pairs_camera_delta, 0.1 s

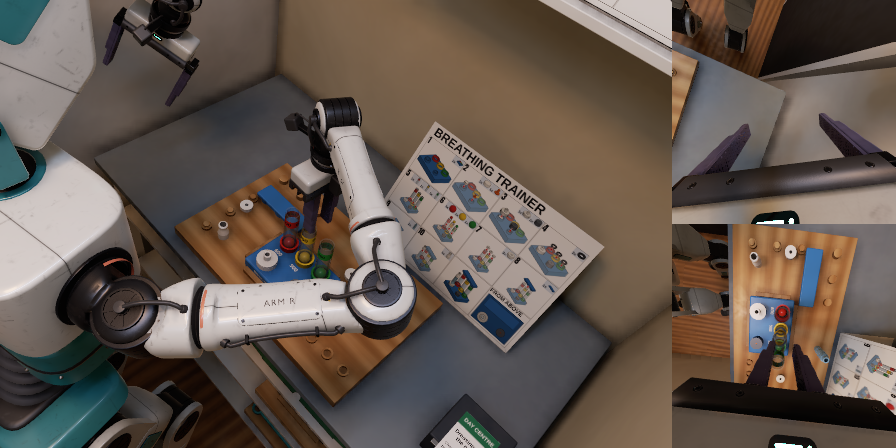R -35 -7 1016, -14 60 78, 74 -46 49, 32. L -400 -297 1078, -55 39 74, -79 -52 -32, 128. Base. Camera 993, 14 -60 -78

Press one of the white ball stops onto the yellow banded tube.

R: position x=+44 y=+4 z=-8 rotation rx=+1.0 ry=-4.2 rz=-5.5 grip=+12 | L: position x=+0 y=+0 z=+0 | base forward=+0 left=+0 turn_left=+0.0
